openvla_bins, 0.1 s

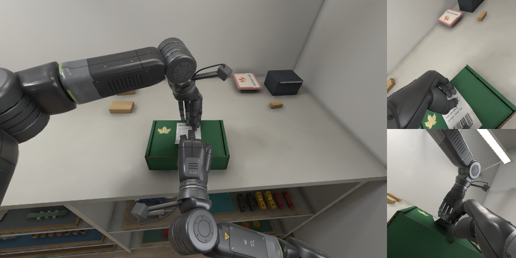R -17 41 476, -3 -22 97, 6 -97 -22, 0, tips 15 43 124, 24 54 125, 6 55 124, -10 43 56, -22 42 51. L 6 -12 531, 4 90 43, -19 43 -88, 7, tips 15 -35 124, 21 -57 125, 4 -57 124, -12 -59 121, -28 -62 109. Base. Head 0 36. Camera 1274, 0 -71 -71

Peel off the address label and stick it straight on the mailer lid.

128 128 127 128 128 128 0 128 125 129 128 130 129 128 128 128 128 128 128 128 128 128 128 128 128 128 128 128 29 128 128 128 128 128 128 127 127 128 128 128 128 128 128 128 128 128 128 128 128
